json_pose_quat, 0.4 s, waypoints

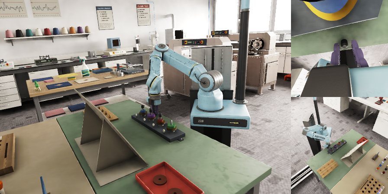R 198 -313 22, 0 0 -100, -64 -77 0, 28. Base. Camera 1317 25 481, -90 -32 -29, -31 95 -8
{"arm": {"position": [0.198, -0.313, 0.022], "rotation": [0.001, -0.941, 0.339, 0.002], "gripper": 0.028}, "base": [0.000, 0.000, 0.000]}

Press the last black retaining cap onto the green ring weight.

{"arm": {"position": [0.196, -0.316, 0.018]}}
